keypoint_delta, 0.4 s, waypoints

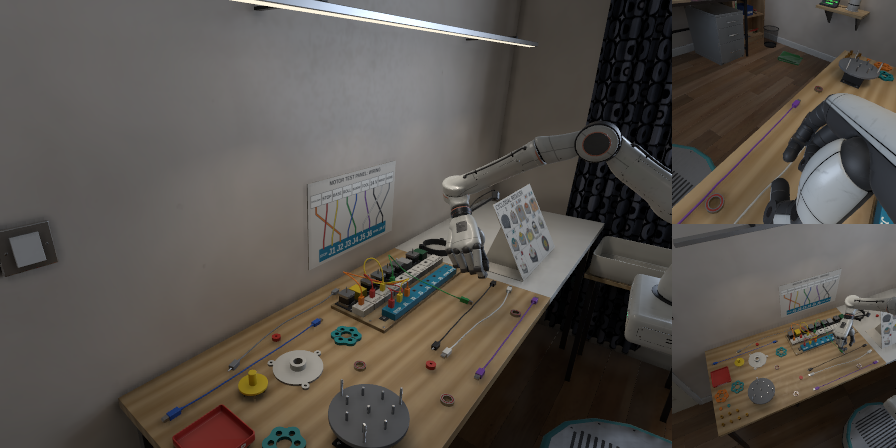R 468 583 1129, 41 90 -17, -41 1 -91, 12, tips 24 43 155, 24 91 157, 9 62 105, -14 57 94, -31 55 85. Base. Camera 717, 0 35 94, 100 -1 0

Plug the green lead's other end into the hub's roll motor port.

R500500500502500504498500496t500499500i500500500m500500500r500500500l500500500 B543494500
